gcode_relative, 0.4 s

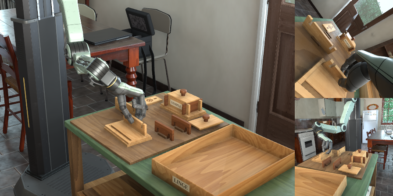R 641 -182 75, 33 -7 -94, 27 96 2, 14, tips 19 38 149, 31 71 150, 8 71 150, -13 51 69. Base. Camera 1750 -1532 913, -56 73 -39, 79 61 0

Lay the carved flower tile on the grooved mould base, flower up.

G91 G1 X-13.8 Y27.8 Z37.1 A0.3 B-0.4 C0.0 S47.2
M100 (thumb) -0.2 -13.0 0.0
M100 (index) 0.0 13.0 -0.1
M100 (middle) 0.0 13.1 -0.1
M100 (ring) 0.1 -1.8 7.3
